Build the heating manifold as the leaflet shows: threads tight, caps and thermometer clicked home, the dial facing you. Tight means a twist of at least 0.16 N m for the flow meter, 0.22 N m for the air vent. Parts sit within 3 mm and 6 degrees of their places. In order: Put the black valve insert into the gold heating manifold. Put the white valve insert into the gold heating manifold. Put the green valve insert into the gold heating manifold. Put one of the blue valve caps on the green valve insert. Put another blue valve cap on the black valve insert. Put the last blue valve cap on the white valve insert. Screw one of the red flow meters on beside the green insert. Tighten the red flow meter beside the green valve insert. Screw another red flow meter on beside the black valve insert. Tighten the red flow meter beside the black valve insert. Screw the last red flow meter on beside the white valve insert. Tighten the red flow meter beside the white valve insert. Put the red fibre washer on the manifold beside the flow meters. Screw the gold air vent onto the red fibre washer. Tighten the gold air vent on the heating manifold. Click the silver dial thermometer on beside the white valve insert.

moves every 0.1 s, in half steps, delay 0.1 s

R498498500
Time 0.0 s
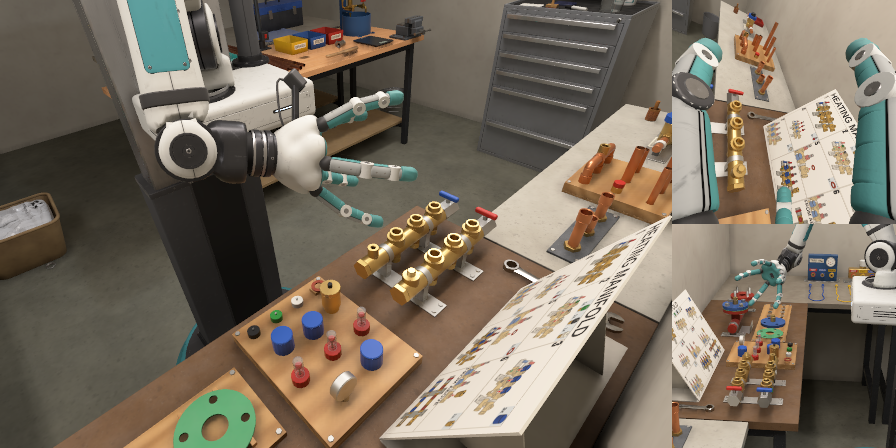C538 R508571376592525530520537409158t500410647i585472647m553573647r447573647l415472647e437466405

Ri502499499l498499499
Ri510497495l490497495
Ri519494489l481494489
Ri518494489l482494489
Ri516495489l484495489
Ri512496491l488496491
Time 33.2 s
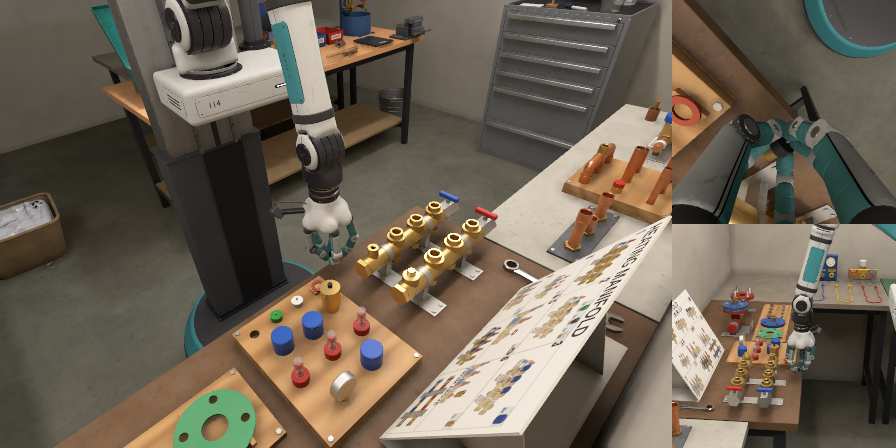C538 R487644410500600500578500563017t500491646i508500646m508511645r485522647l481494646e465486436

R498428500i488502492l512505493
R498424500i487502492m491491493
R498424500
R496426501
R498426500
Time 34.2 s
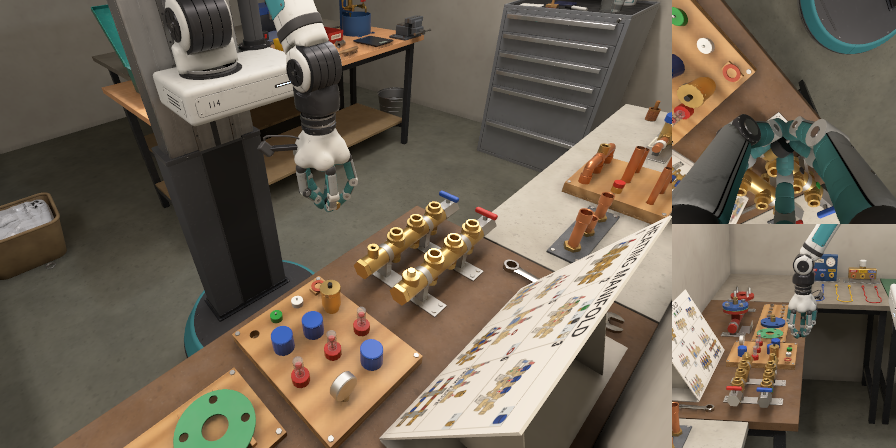C538 R487610410500600500578500563017t500491646i508500646m507511645r485522647l481494646e449465455

hold
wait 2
R500498498 B499500500
R501500494 B497500500
R503500493t500512493i489501493m492490492r509484491l512506493 B495500500
R505498493 B494500500
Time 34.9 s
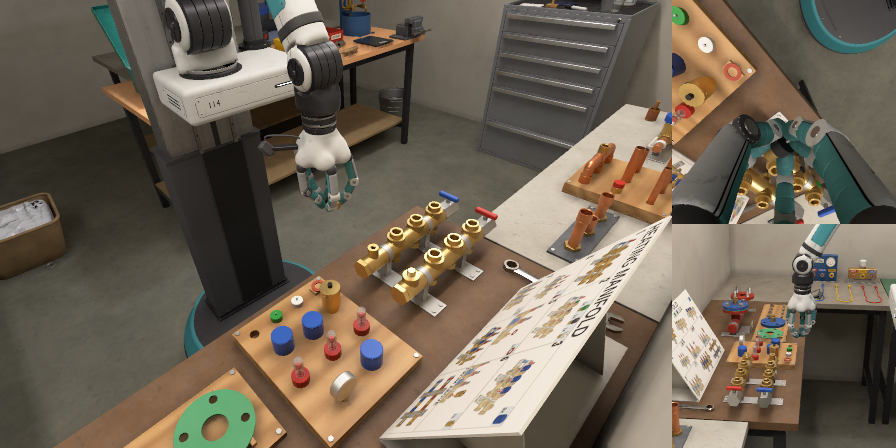C538 R487610409500600500578500563017t500491646i508500646m507511645r485522647l481494646e449465455

R506496491 B493500500
R507498486 B492500500
R509500484 B490500500
R511498483 B489500500
R512496481 B488500499
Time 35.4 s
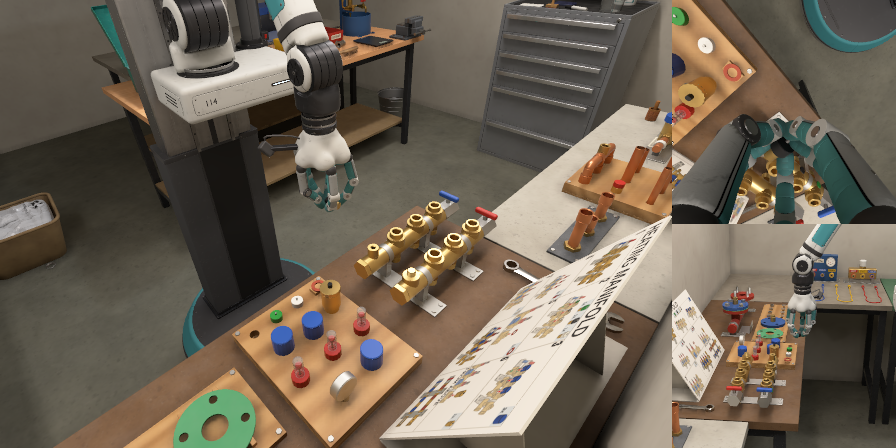C538 R487611410500600500578500563016t500491646i508500646m508511645r486522646l481494646e447466457

R514498481i490501494m491491493 B487500499
R516500478 B486500500
R516498476 B485500500
R516498476 B485500500
R518498476 B484500500
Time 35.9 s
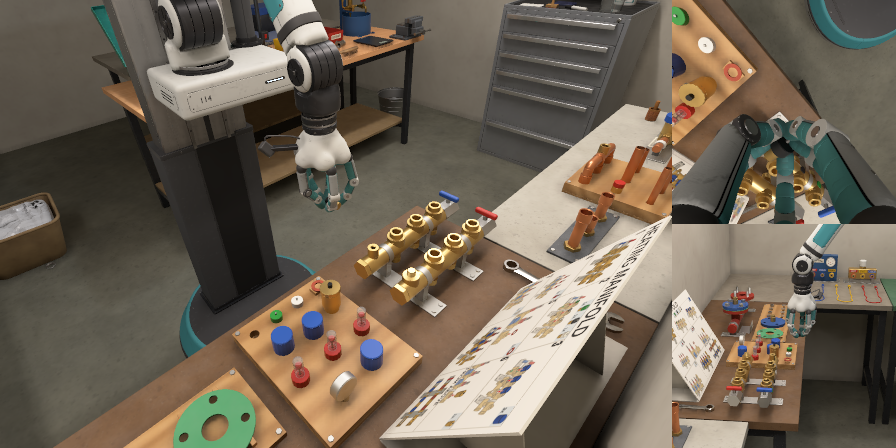C538 R487610409500600500578500563016t500491646i508500646m507511645r486522646l481494646e445469459

R519498474 B484500500
R517498474 B484500500
R517498474 B484500500
R519498474 B483500500
R517498474 B483500499
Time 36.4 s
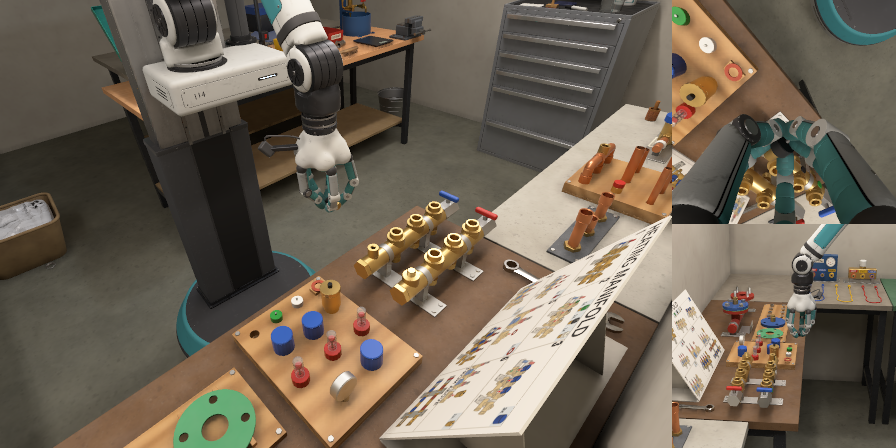C538 R487610409500600500578500563016t500491646i508500646m507511645r486522646l481494646e443473462

R518498476 B484500499
R518498476 B485500500
R518498476 B485500500
R516498476 B485500500
R514498479 B486500500
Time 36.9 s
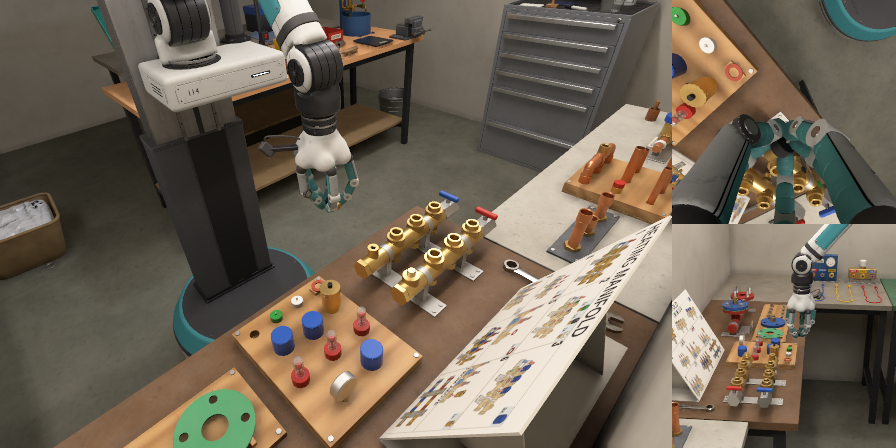C538 R487611409500600500578500563016t500491646i508500646m507511645r486522646l481494646e440477465

R512498481 B487500500
R512498481 B488500500
R511498483 B489500500
R509498486 B490500500
R508498488 B492500500
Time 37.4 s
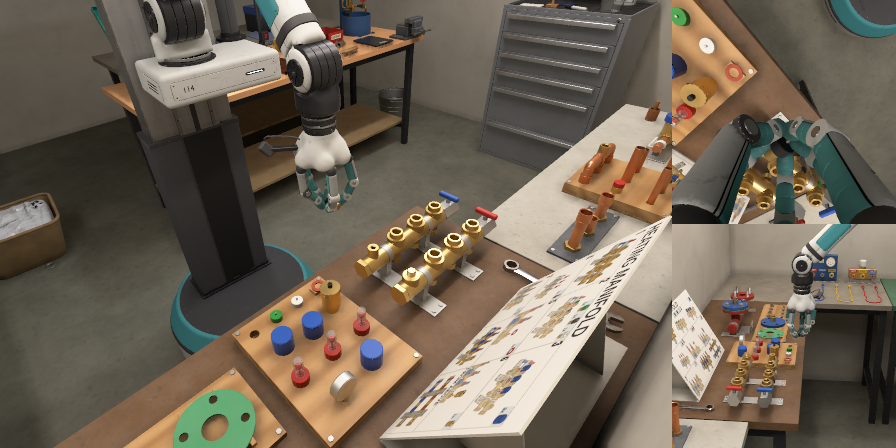C538 R487611409500600500578500563016t500491646i508500646m507511645r486522646l481494646e438480468

R506498489 B493500500
R504498491 B494500500
R503498493m491490492r508483491l512507493 B496500500
B498500500
R500498498
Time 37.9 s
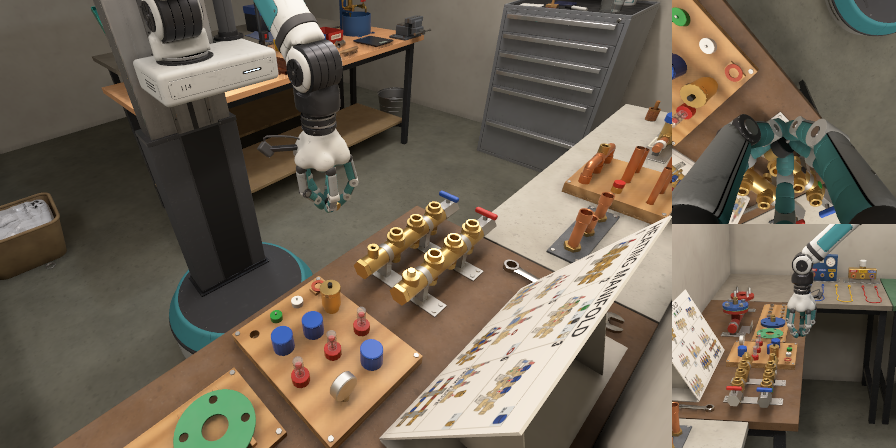C538 R487610409500600500578500563016t500491646i508500646m507511645r486522646l481494646e437482469

hold
hold
hold
hold
hold
Rt501513492e498506502
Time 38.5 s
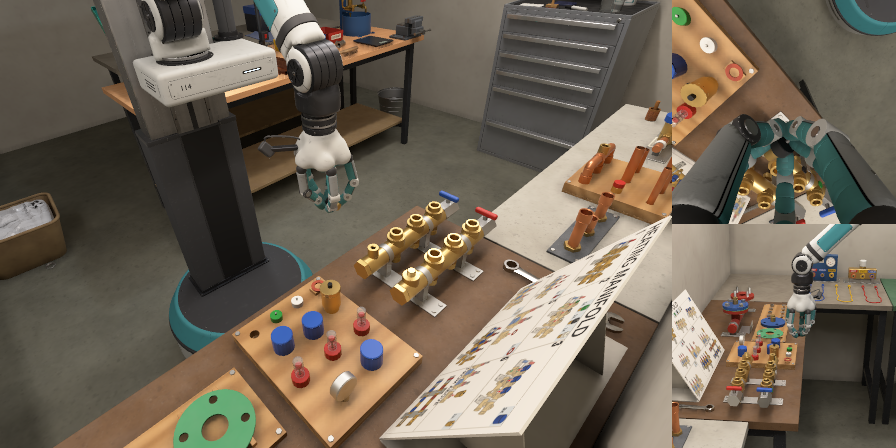C538 R487610409500600500578500563016t500491646i508500646m507511645r485522646l481494646e437482469

hold
R498496500e497510505
Rt501512493i485502490m492490493l512506493e495512507
Re493516507
Rt501512493i487502492e493516507
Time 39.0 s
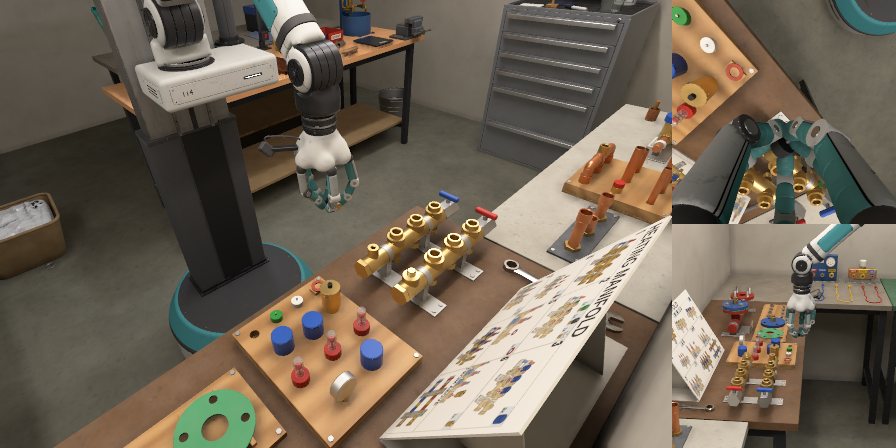C538 R487610409500600500578500563016t500491646i507500646m507511645r485522646l481494646e436484470

R496496501e492518510
Re492522510
Re490524512
Re490526512
Re490528512
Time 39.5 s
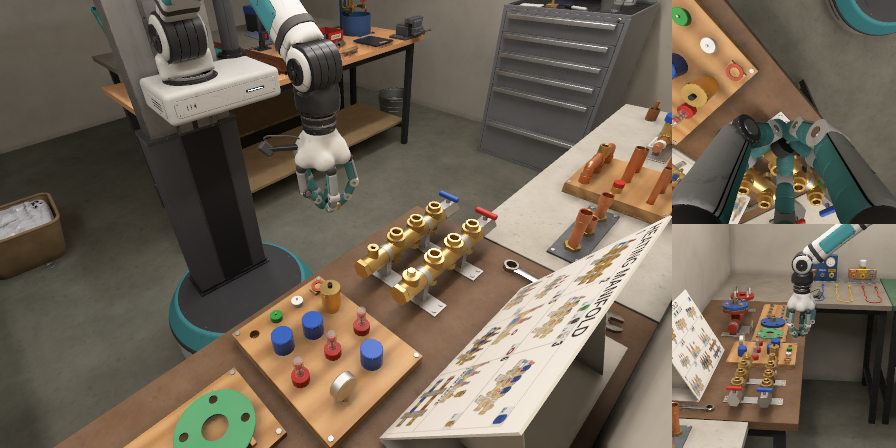C538 R487610409500600500578500563016t500491646i508500646m507511645r485522646l481494646e434489474

Re490528512
Re492528512
Re492528510
Re492530510
Re492530510
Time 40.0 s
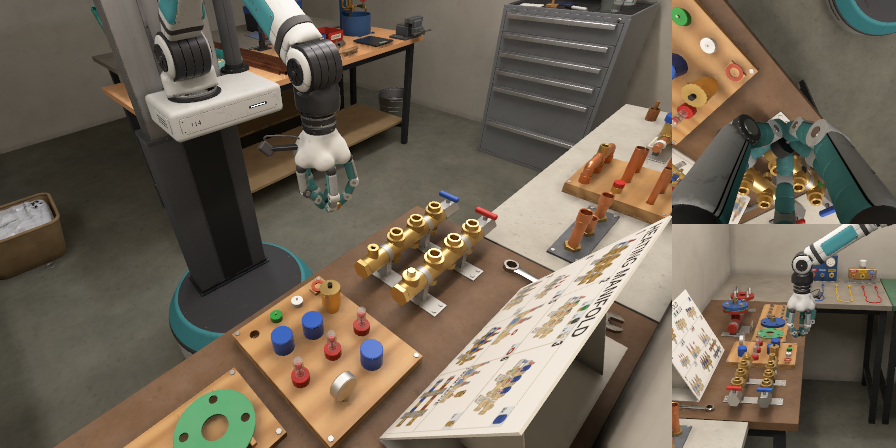C538 R487610409500600500578500563016t500491646i507500646m507511645r485522646l481494646e431496477

Rt501511493i487503491m491491492e492530510
Re492532510
Re492534510
R498498500e492534510
Re494534509
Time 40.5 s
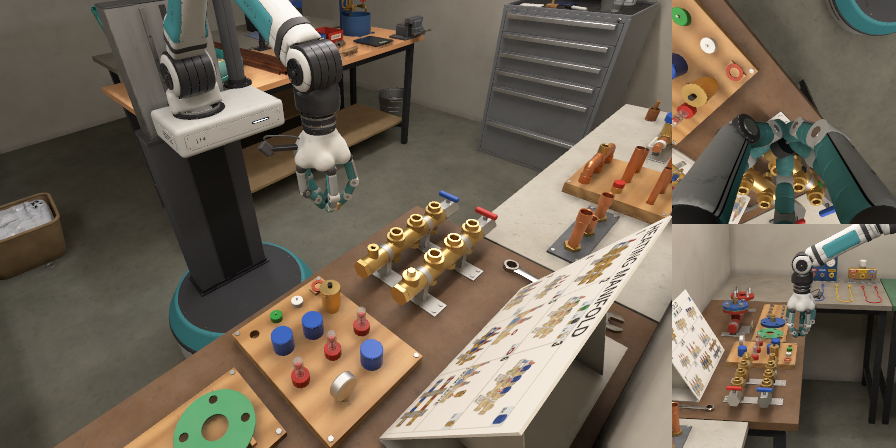C538 R487610409500600500578500563016t500491646i507501646m507511645r485522647l481494646e428505480

Re493534507
Re495532507
Re495528505
R498498500e497522505
Re498518502
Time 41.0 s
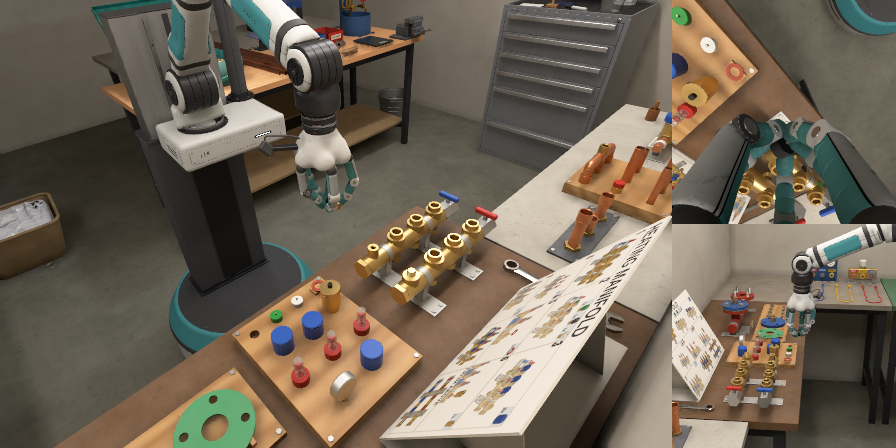C538 R487610409500600500578500563016t500491646i507501645m507511645r485522647l481494646e426513483

Re498516500
hold
R498500500t500510495i487503492m492490493r508482491l512507493e500510500
hold
hold
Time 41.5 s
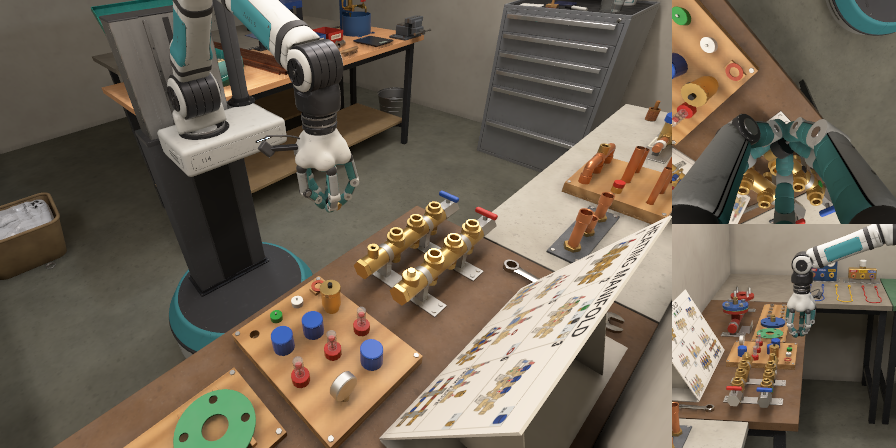C538 R487610409500600500578500563017t500491646i507501646m507511645r485522647l481494646e425517484

hold
hold
R498500500500504498500
R502498500498510498500
R506496501497518496500
R511496502495522495500
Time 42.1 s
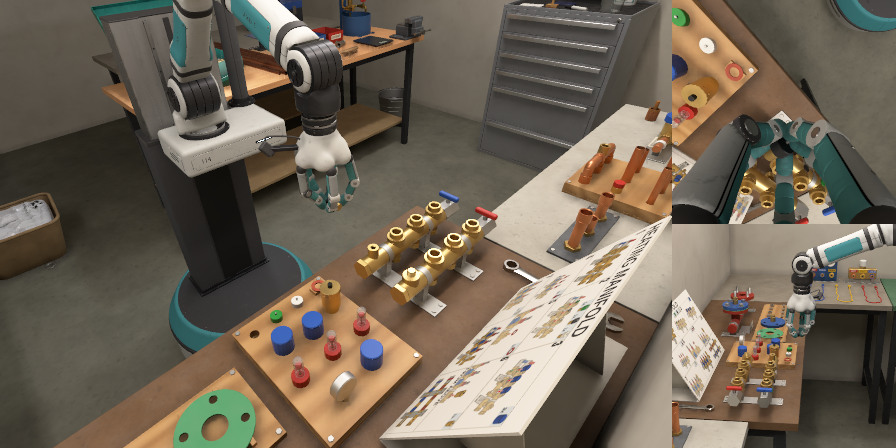C538 R488610409501600499580500560017t500491646i507501646m507511645r485522647l481494646e425517484

R513498502495528495500
R516496501494532493500
R516496501494534491500
R516496501494534491500i487504490l511508493
R516496501496534491500
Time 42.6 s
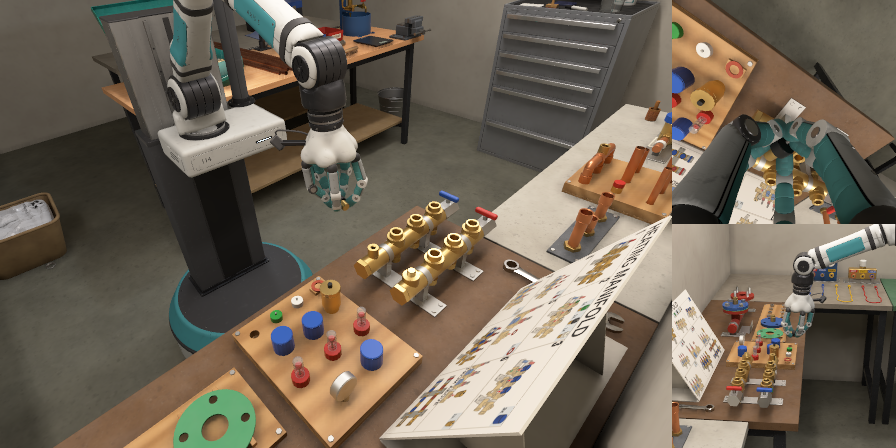C538 R492610409506600494593497536017t500491646i507501646m507511645r485522647l481494646e425516486

R516496501498534490500
R517494503498534490500
R517494503496534489500
R517494503496534489500
R517496503498534488500i488502493m492492494l512508493
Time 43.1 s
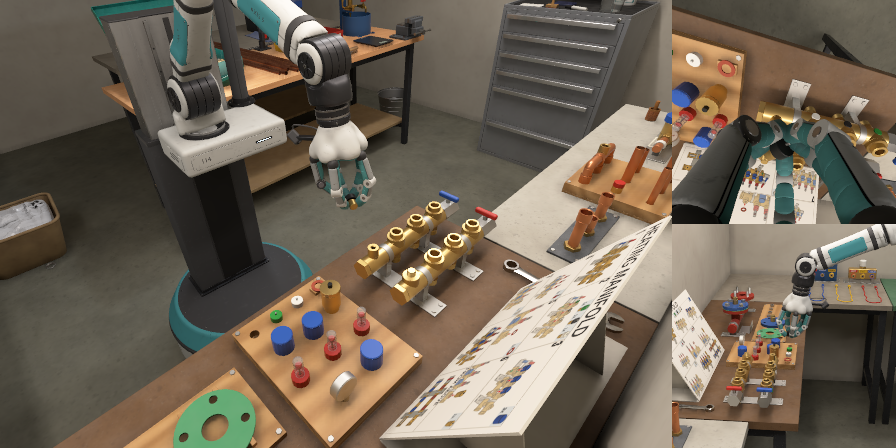C538 R498609409512599488599489505016t500492646i507502645m507510644r485522647l480495646e425515488

R517496503500534488500
R517494503500534488500
R517494503499532486500
R517496503501532485500t500507496i490501494m493494495r508484492l510507494
R515496503501534485500t500506497i492500496m495496497r507486494l508506496
